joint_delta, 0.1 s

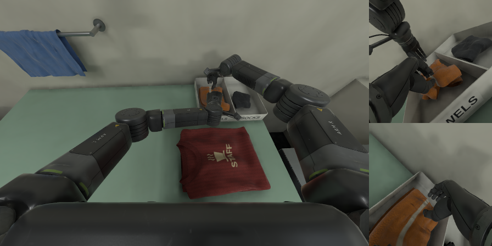R joints 78 23 -84 51 66 -45 20, 701 -166 68, 4 0 -100, 97 25 3, 38, tips 15 20 125, 21 74 125, 4 74 125, -12 73 122, -27 75 109. L joints 64 -5 -91 72 -4 -64 86, 560 -176 55, 47 -11 -88, -85 22 -48, 5, tips 17 -43 122, 22 -63 126, 5 -62 126, -13 -55 122, -27 -56 109. Torso joints 298. Base. Head 0 54. Camera 84 -2 575, 55 0 -84, 0 -100 0

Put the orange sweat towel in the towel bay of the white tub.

R516515517511522488465505t500497500i500503500m500502500r500504500l500503500 L500500500499499500501495t501480490i499519493m500511495r500501500l500500500 B500500500 E500500
